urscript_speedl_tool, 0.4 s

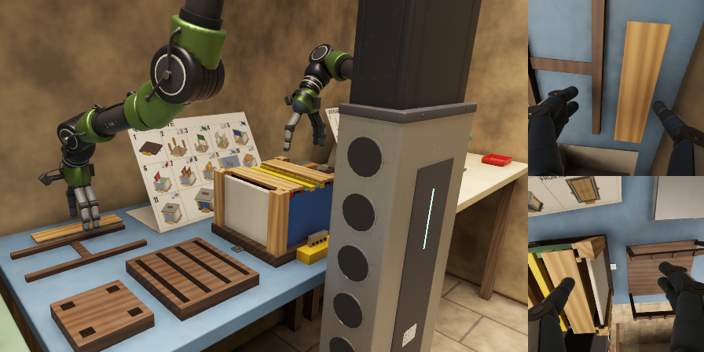R 121 241 1117, 0 100 -2, 73 1 68, 118, tips 0 -68 146, 12 67 147, -12 67 147. L -446 411 935, 4 100 -4, -68 6 73, 104, tips 0 61 145, 12 -60 147, -12 -60 147. Base. Camera 455, 1 29 96, 100 -3 0

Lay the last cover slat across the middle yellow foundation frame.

speedl(in_tool([0.000, 0.000, 0.000, 0.00, 0.00, 0.00]), a=5) # right
rq_move(18) # right
set_thumb([0.000, 0.000, 0.000]) # right
set_index([0.000, 0.000, 0.000]) # right
set_middle([0.000, 0.000, 0.000]) # right
speedl(in_tool([-0.001, 0.015, -0.018, -0.02, -0.01, 0.00]), a=5) # left
rq_move(114) # left
set_thumb([0.000, -0.036, 0.000]) # left
set_index([0.000, 0.033, 0.000]) # left
set_middle([0.000, 0.034, 0.000]) # left
set_base([0.000, 0.000, 0.000])
